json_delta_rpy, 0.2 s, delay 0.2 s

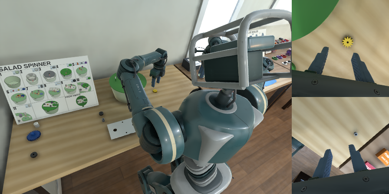R 363 -286 202, 1 1 -100, 83 -56 0, 37. L 499 -53 91, -1 1 -100, 46 -89 -2, 50. Base. Camera -164 407 695, 63 -38 -68, -44 -89 9

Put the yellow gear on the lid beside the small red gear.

{"right": {"position": {"x": -0.1, "y": 0.1, "z": 0.4}}, "left": {"position": {"x": 0.9, "y": -0.5, "z": -6.2}}}
